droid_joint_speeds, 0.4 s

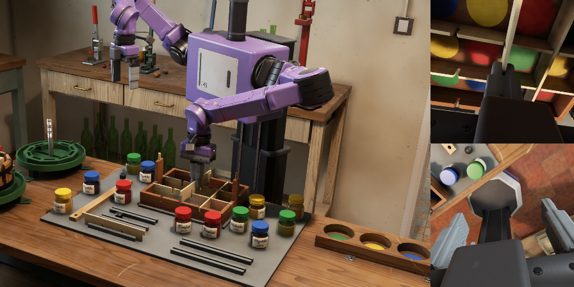R joints 148 40 54 117 101 96 -150, 400 -142 305, 0 0 -100, 0 -100 0, 94. L joints 117 60 48 132 -72 -80 -64, 378 213 80, 4 2 -100, -40 91 0, 3. Torso joints 744. Base. Camera 1350 1353 789, -63 -69 -36, -75 66 6

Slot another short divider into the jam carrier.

[0.00, 0.00, 0.00, 0.00, 0.00, 0.00, 0.00, 0.00, -0.05, -0.02, 0.00, -0.07, 0.06, 0.05, -0.09, 1.00, 0.000, 0.000, 0.000, 0.000]
